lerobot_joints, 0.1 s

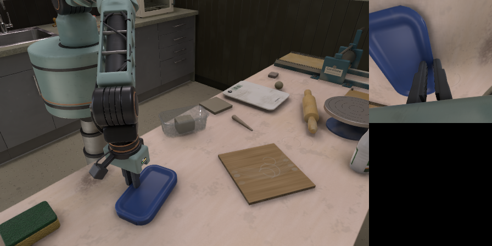R joints 68 77 -34 56 43 60 31, 124 -703 8, 4 4 -100, -72 70 0, 10. Torso joints 360. Camera 105 -1174 479, 25 81 -53, 95 -30 -1
{"j1.pos": 68.3, "j2.pos": 77.0, "j3.pos": -34.4, "j4.pos": 55.9, "j5.pos": 43.1, "j6.pos": 60.0, "j7.pos": 30.9, "grip.pos": 13, "t1.pos": 359.7}

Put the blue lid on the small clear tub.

{"j1.pos": 68.1, "j2.pos": 76.4, "j3.pos": -34.6, "j4.pos": 56.4, "j5.pos": 42.9, "j6.pos": 60.3, "j7.pos": 30.9, "grip.pos": 0, "t1.pos": 359.6}
